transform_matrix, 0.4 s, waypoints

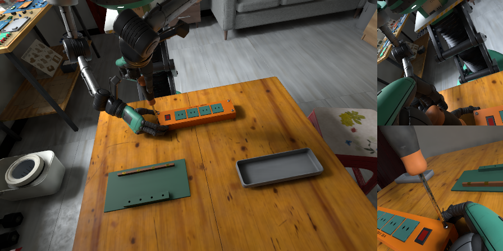R 467 48 704, -20 81 -55, 97 24 0, 68, tips 15 6 124, 23 91 125, 7 89 125, -10 42 56, -22 42 51. L 495 46 896, -3 -5 -100, 92 38 -4, 24, tips 15 -27 124, 23 -66 125, 6 -67 126, -10 -43 56, -21 -38 53. Base. Camera 961 143 1237, -64 0 -77, 13 99 -10
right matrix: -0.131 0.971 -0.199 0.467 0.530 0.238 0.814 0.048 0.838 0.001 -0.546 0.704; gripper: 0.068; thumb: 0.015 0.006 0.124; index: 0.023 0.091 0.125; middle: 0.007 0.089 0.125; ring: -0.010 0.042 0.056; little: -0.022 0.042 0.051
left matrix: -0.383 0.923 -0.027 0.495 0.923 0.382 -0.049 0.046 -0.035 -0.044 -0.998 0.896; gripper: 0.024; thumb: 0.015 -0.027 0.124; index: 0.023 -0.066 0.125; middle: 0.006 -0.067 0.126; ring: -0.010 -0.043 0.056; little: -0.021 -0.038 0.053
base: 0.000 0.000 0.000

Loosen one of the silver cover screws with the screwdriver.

right matrix: -0.132 0.970 -0.204 0.467 0.529 0.243 0.813 0.048 0.838 -0.001 -0.546 0.704; gripper: 0.053; thumb: 0.016 0.036 0.120; index: 0.022 0.074 0.125; middle: 0.006 0.073 0.123; little: -0.021 0.041 0.051
left matrix: -0.926 0.377 0.009 0.492 0.376 0.925 -0.054 0.046 -0.029 -0.046 -0.999 0.891; gripper: 0.009; thumb: 0.017 -0.054 0.115; index: 0.022 -0.054 0.121; middle: 0.006 -0.052 0.120; ring: -0.011 -0.043 0.055; little: -0.020 -0.038 0.054
